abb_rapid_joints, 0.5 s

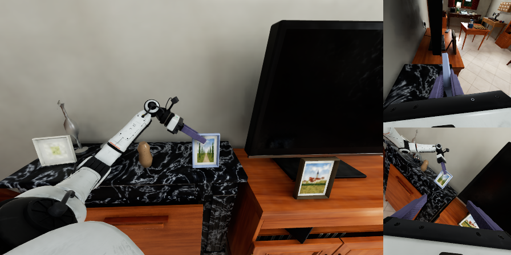R joints 19 30 9 141 -94 81 -38, 390 -96 233, 42 86 -29, 86 -28 43, 128. L joints 28 59 5 89 -78 83 -31, 535 367 170, 51 -67 -54, -69 -69 21, 17. Torso joints 379. Camera 137 63 470, 66 62 -43, 68 -73 0
T_ROB_R: MoveAbsJ [18.9,29.8,9.3,140.7,-94.2,81.3,-37.8], vmax, fine, tool0;
T_ROB_R: g_MoveTo 128.0;
T_ROB_L: MoveAbsJ [28.0,58.7,4.7,89.3,-78.1,83.1,-31.3], vmax, fine, tool0;
T_ROB_L: g_MoveTo 17.5;
Set_torso [378.6];

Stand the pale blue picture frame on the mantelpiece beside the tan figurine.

T_ROB_R: MoveAbsJ [19.0,29.9,9.3,140.7,-94.2,81.3,-37.7], vmax, fine, tool0;
T_ROB_L: MoveAbsJ [19.2,64.7,16.9,75.9,-71.7,92.3,-45.4], vmax, fine, tool0;
T_ROB_L: g_MoveTo 0.0;
